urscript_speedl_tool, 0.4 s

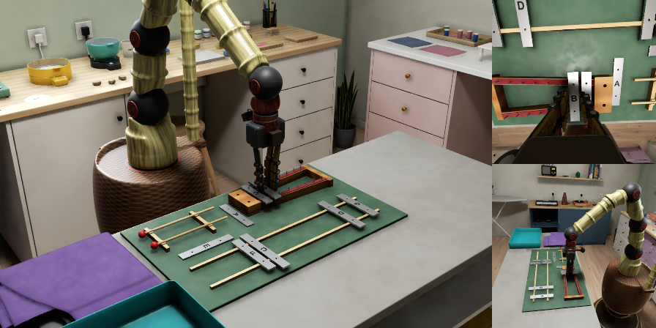R 42 730 1389, 0 100 1, -80 1 -60, 21. Base. Camera 789, -1 44 90, 100 1 0

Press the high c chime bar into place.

speedl(in_tool([0.000, 0.002, -0.001, 0.00, 0.00, 0.00]), a=5)
rq_move(185)
set_base([0.000, 0.000, 0.000])
